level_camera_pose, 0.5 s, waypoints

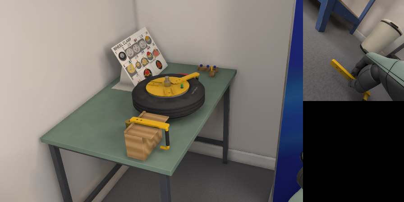R -87 1584 888, -10 99 2, -97 -10 21, 2, tips 20 44 149, 26 65 150, 10 64 149, -14 52 68. Base. Camera 1647, -4 47 88, 100 8 0
R478896472490599502403490521002t500500500i500500500m500500500r500500500 B500500500

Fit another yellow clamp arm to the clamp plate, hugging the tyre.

R478894472491600502403491521000t504540480i499479491m496483490
